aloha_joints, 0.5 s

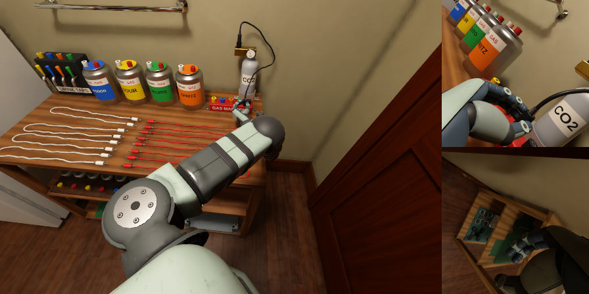R joints 162 23 -36 117 58 -40 -3, 166 -505 165, -65 39 -66, -12 -90 -41, 26, tips 13 20 104, 20 58 105, 5 59 105, -8 34 56. L joints 93 3 -9 69 73 21 161, 589 511 96, 86 50 9, 50 -87 6, 9, tips 12 -29 104, 20 -51 105, 6 -51 105, -8 -37 47. Torso joints 594. Base. Head 52 50. Camera 102 59 583, 40 50 -77, 78 -62 0
[1.619, 0.047, -0.161, 1.205, 1.274, 0.370, 2.818, 0.12, 0.012, -0.029, 0.104, 0.020, -0.051, 0.105, 0.006, -0.051, 0.105, -0.008, -0.037, 0.047, 2.825, 0.394, -0.633, 2.037, 1.005, -0.696, -0.055, 0.32, 0.013, 0.020, 0.104, 0.020, 0.058, 0.105, 0.005, 0.059, 0.105, -0.008, 0.034, 0.056, 0.594, 0.000, 0.000, 0.000, 0.900, 0.873]

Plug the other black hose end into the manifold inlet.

[1.615, 0.051, -0.164, 1.197, 1.271, 0.370, 2.815, 0.00, 0.015, -0.052, 0.094, 0.019, -0.041, 0.102, 0.005, -0.040, 0.100, -0.008, -0.037, 0.047, 2.825, 0.394, -0.633, 2.037, 1.005, -0.696, -0.055, 0.32, 0.013, 0.020, 0.104, 0.020, 0.058, 0.105, 0.005, 0.059, 0.106, -0.008, 0.034, 0.055, 0.594, 0.000, 0.000, 0.000, 0.900, 0.873]
